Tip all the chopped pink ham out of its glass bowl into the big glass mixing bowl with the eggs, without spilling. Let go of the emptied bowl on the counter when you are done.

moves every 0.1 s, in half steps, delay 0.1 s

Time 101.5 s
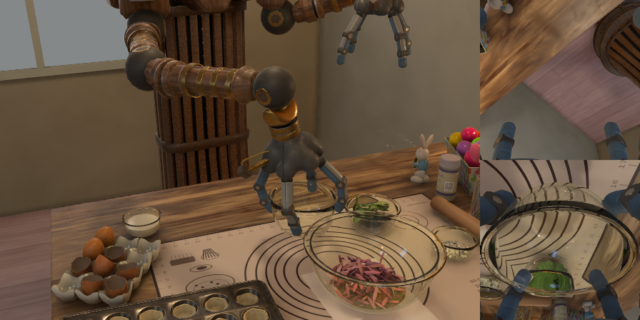C523 R529632501524596511532481593130t500423678i575500679m500573679r427500679e438568568 L587571603500600500409500459195t500610679i610500679m500390679r390500679e631525695

R497520503t500518499i472500497m500473497r526500497
Rt500504500i493500500m500494500r506500500
Rt500499500i501500500m500501500r499500500
Rt500499500i501500500m500501500r499500500
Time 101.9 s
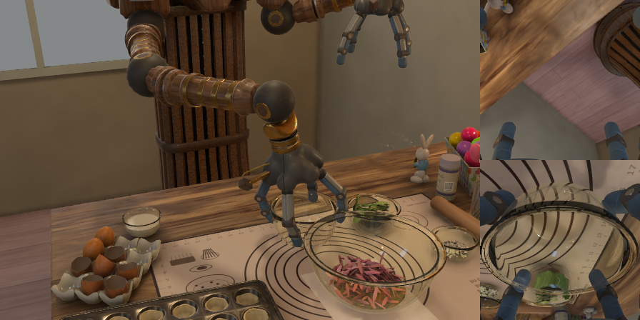C523 R530637501525596511532481593131t500423679i576500679m500574679r427500679e438571568 L588571603500600500409500459195t500610679i610500679m500390679r390500679e631525695

Rt500499500i501500500m500501500r499500500
Rt500498500i502500500m500502500r498500500
Rt500494500i506500500m500508500r491500500
Rt500489500i512500500m500515500r486500500
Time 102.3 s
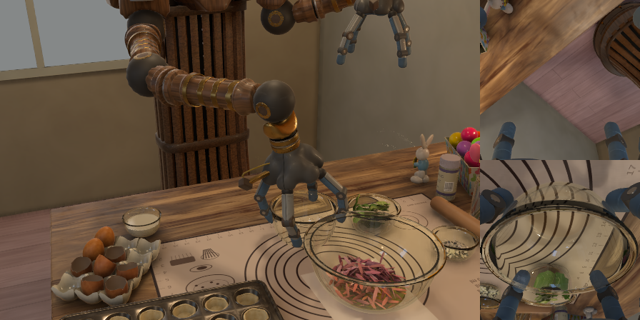C523 R530637501525596511532481593136t500420679i578500679m500576679r425500679e438571568 L588571603500600500409500459195t500610679i610500679m500390679r390500679e631525695

Rt500493500i509500500m500511500r489500500
Rt500497500i505500500m500506500
hold
hold
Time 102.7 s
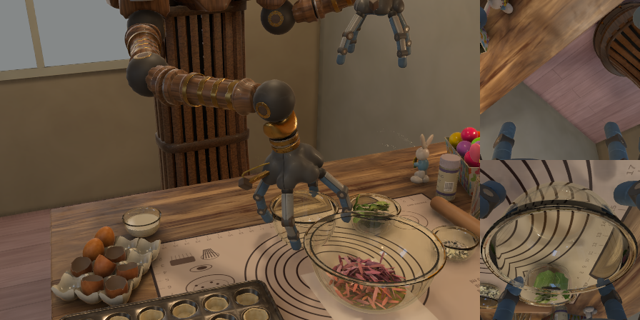C523 R530637501525596511532481593157t500411679i588500679m500588679r413500679e438571568 L588571603500600500409500459195t500610679i610500679m500390679r390500679e631525695

hold
hold
hold
hold
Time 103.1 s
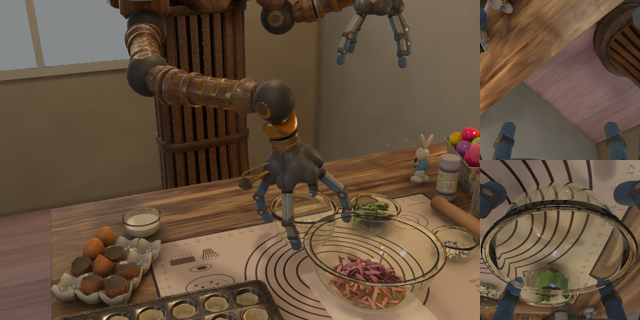C523 R530637501525596511532481593157t500412679i588500679m500588679r412500679e438571568 L588571603500600500409500459195t500610679i610500679m500390679r390500679e631525695

hold
hold
R499498502
hold
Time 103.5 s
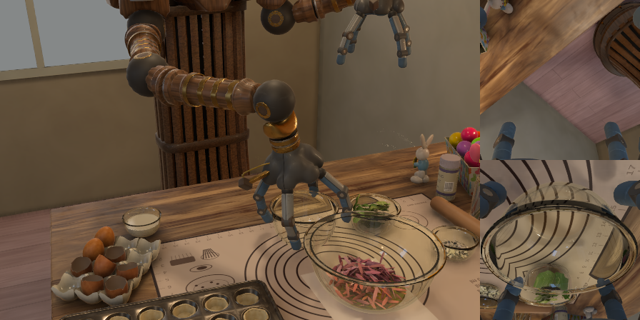C523 R530637501525596511532481593157t500412679i588500679m500588679r412500679e438571568 L588571603500600500409500459195t500610679i610500679m500390679r390500679e631525695

R499498502
hold
hold
R496486501t500501500i499500500m500499500r501500500
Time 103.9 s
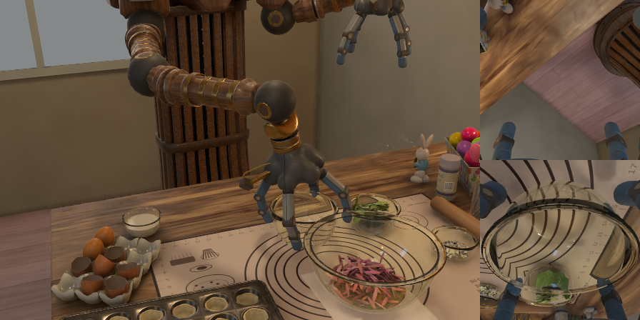C523 R530637501525596511532481593157t500412679i588500679m500588679r412500679e439571568 L588571603500600500409500459195t500610679i610500679m500390679r390500679e631525695

R494472500t500499500i501500500m500501500r499500500
R490456499t500493500i506500500m500506500r493500500e506472502
R490442499t500498500i502500500m500502500r498500500
R488424498t500494500i506500500m500506500r493500500
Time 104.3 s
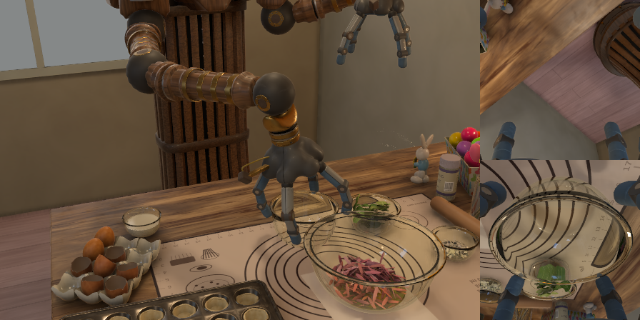C523 R529632501525596511532481593159t500411679i589500679m500589679r411500679e438568568 L588571603500600500409500459195t500610679i610500679m500390679r390500679e631525695

R485414500t500492500i508500500m500508500r492500500
R484406497t500492500
R484404497e517446505
R486418498
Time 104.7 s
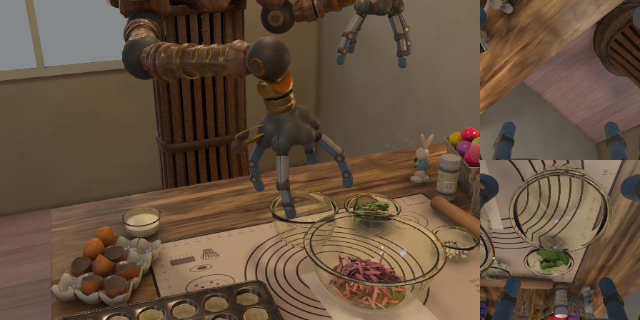C523 R527614499525596511532481593177t500401679i598500679m500598679r402500679e437559567 L588571603500600500409500459195t500610679i610500679m500390679r390500679e631525695

R488438498
R493470502
R497490501
hold
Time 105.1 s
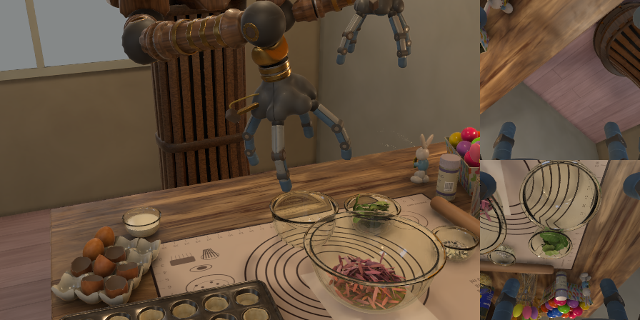C523 R525600499525596511532481593179t500400679i599500679m500599679r401500679e438551568 L588571603500600500409500459195t500610679i610500679m500390679r390500679e631525695

hold
hold
hold
hold
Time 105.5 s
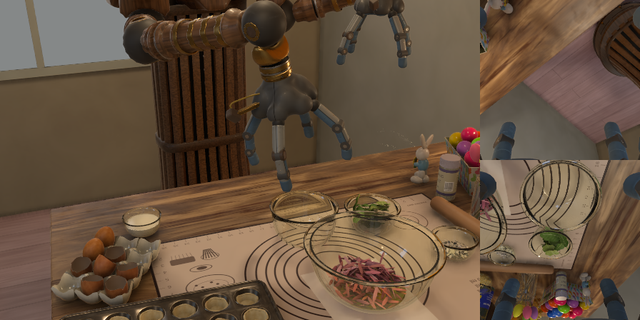C523 R525600499525596511532481593179t500400679i599500679m500599679r401500679e438551568 L588571603500600500409500459195t500610679i610500679m500390679r390500679e631525695

hold
hold
hold
hold
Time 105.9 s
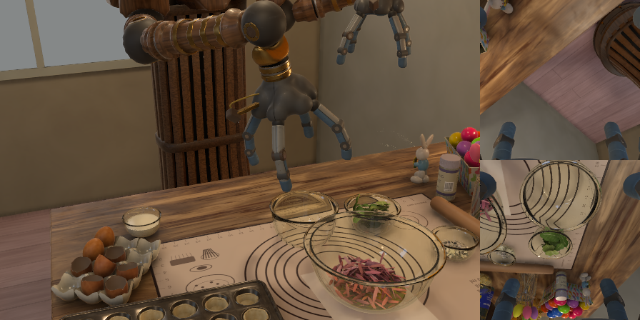C523 R525600499525596511532481593179t500400679i599500679m500599679r401500679e438551568 L588571603500600500409500459195t500610679i610500679m500390679r390500679e631525695

hold
hold
hold
hold
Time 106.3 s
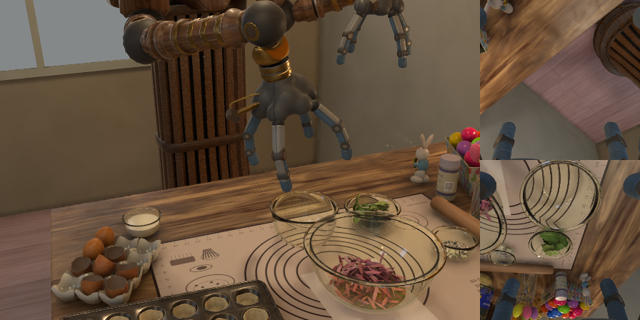C523 R525600499525596511532481593179t500400679i599500679m500599679r401500679e438551568 L588571603500600500409500459195t500610679i610500679m500390679r390500679e631525695

hold
hold
hold
hold
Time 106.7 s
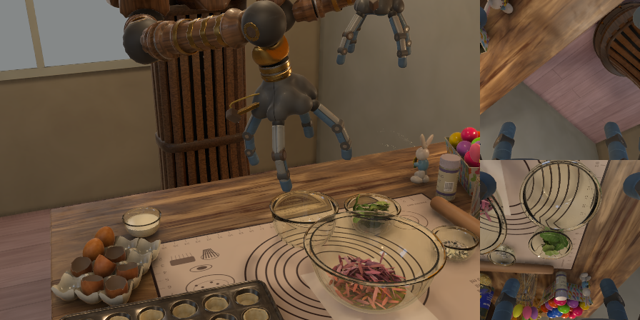C523 R525600499525596511532481593179t500400679i599500679m500599679r401500679e438551568 L588571603500600500409500459195t500610679i610500679m500390679r390500679e631525695

done
